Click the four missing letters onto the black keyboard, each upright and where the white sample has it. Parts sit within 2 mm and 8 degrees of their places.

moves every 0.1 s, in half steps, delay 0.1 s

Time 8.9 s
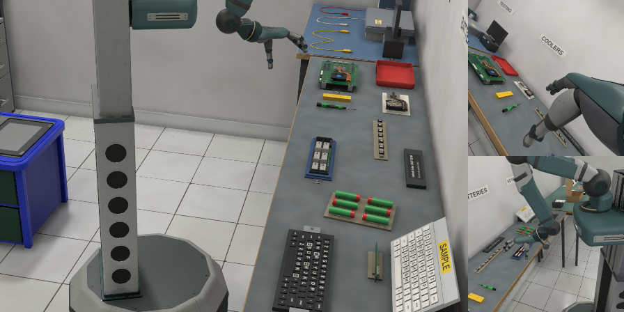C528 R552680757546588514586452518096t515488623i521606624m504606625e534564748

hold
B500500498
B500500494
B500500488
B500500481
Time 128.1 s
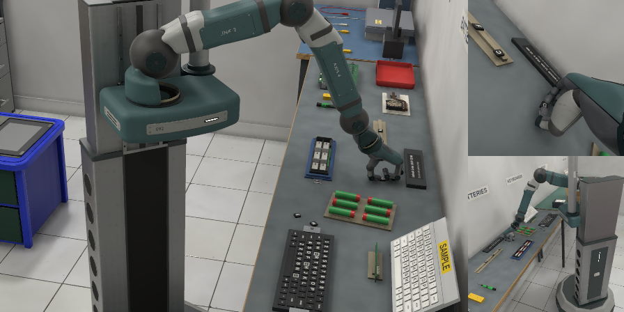C528 R618732654500600509600499507004t518532606i518559607m506544572e543605636

Rt500502499i501496499m500500497
Rm500500497
hold
R500500500m500500497
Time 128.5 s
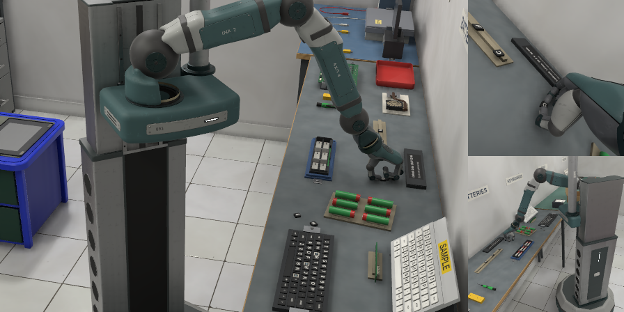C528 R618732654500600509600499507003t518533606i519559608m506544568e543605636

hold
R500498500
Rm500501498
R500496500
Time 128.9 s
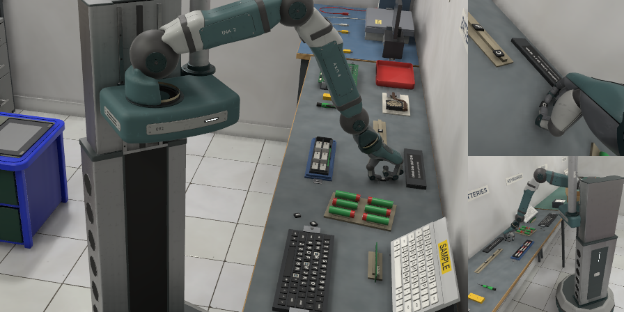C528 R618731654500600509600499507004t518533606i519559608m506544565e543605636

R500496500
R500496500
R500496500
R500496500
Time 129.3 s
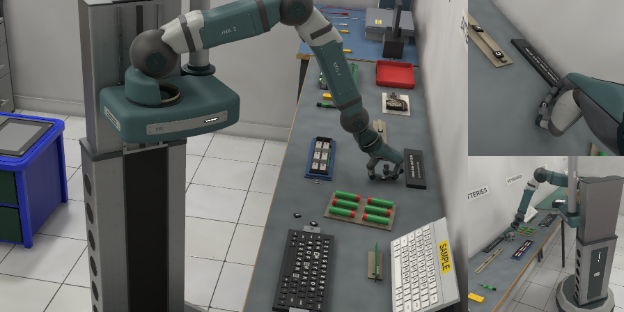C528 R618731654500600509600499507004t518533606i519559608m506545564e542605636

hold
hold
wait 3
R493496496
R487494491501502502500
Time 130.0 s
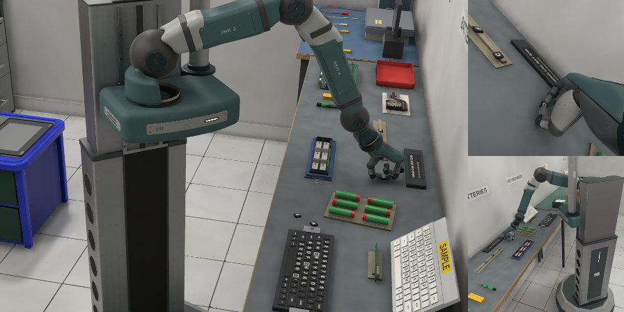C528 R618730654500600509600499507004t518533606i519559608m506545564e542604635

R480492487
R475490484
R467486480500502500500
R458482476
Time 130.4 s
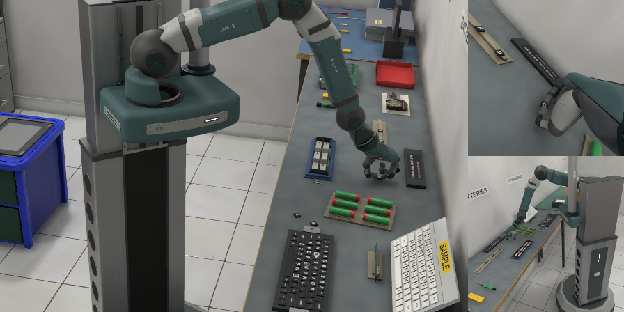C528 R613728651500600509600500505004t518533606i519559608m506545564e540599634

R443480468500504500500
R427478462501504502500
R416478461499504502500
R410480459498506501500
